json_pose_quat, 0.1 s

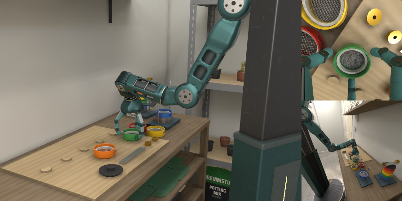R 453 184 41, 0 0 -100, -63 77 0, 91, tips 0 -54 152, 47 27 153, -47 27 153. Base. Camera -692 769 509, 83 -49 -25, -50 -86 2
{"arm": {"position": [0.453, 0.184, 0.041], "rotation": [0.000, 0.336, -0.942, 0.000], "gripper": 0.091, "thumb": [0.000, -0.054, 0.152], "index": [0.047, 0.027, 0.153], "middle": [-0.047, 0.027, 0.153]}, "base": [0.000, 0.000, 0.000]}

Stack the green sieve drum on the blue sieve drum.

{"arm": {"rotation": [0.000, 0.337, -0.942, 0.000], "gripper": 0.085, "thumb": [0.000, -0.048, 0.152], "index": [0.042, 0.024, 0.153], "middle": [-0.042, 0.024, 0.153]}}
